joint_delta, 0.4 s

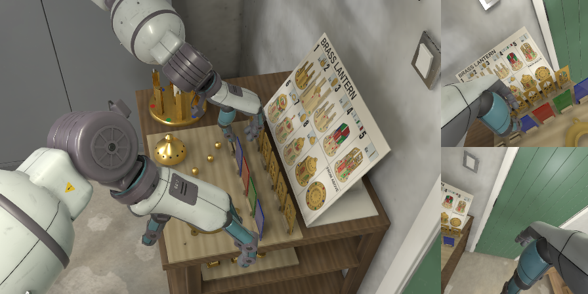R joints 79 97 -54 132 67 -81 64, 491 -488 429, 0 -1 -100, 90 -44 0, 119, tips 21 -14 152, 30 130 154, 6 130 155. L joints 82 25 -87 98 33 -73 73, 730 -68 150, 4 -1 -100, -99 11 -4, 23, tips 21 -37 153, 30 -80 154, 5 -80 155. Torso joints 543. Base. Camera 382 -878 1109, 22 62 -75, 95 -32 2

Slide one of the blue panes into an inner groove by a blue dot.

Rt500500500m500500500 L486497497490486511502500t500500500i500500500m500501500 B500500500
